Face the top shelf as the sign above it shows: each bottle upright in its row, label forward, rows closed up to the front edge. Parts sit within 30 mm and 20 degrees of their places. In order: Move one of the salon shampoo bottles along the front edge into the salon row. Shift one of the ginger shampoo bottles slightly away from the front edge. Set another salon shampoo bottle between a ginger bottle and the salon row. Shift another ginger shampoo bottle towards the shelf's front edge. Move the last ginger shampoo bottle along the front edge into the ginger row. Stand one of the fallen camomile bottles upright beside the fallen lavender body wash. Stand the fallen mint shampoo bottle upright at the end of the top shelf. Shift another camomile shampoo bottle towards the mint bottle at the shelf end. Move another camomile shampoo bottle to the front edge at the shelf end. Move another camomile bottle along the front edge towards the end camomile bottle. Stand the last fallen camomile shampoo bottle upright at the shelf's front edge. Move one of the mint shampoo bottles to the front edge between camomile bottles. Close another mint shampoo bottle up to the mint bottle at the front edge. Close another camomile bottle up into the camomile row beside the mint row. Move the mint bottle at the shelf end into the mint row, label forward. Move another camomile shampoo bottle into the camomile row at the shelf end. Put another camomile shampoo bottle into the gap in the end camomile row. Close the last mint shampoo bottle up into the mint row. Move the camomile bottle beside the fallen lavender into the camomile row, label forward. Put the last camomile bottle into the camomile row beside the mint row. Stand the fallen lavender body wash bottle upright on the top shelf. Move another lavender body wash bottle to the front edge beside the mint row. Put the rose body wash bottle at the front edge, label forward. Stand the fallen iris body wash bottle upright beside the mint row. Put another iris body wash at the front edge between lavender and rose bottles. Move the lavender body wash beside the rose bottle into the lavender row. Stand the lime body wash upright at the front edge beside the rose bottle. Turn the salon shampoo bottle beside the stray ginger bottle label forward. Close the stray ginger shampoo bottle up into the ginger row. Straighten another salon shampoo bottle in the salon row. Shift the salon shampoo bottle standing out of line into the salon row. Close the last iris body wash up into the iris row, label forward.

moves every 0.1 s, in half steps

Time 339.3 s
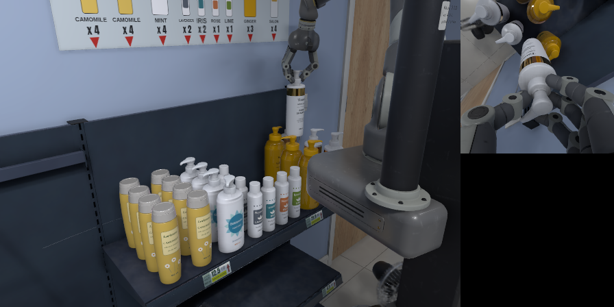C519 R565533569490596524401490501024t500479675i530521678m500526679r470506673e607454460

hold
Rt500521491i500484494m500475490
hold
hold
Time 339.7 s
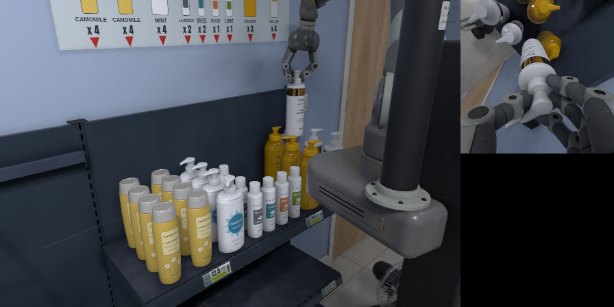C519 R565533569490596524401490501024t500479675i530521678m500526679r470506673e607454460

hold
hold
hold
hold
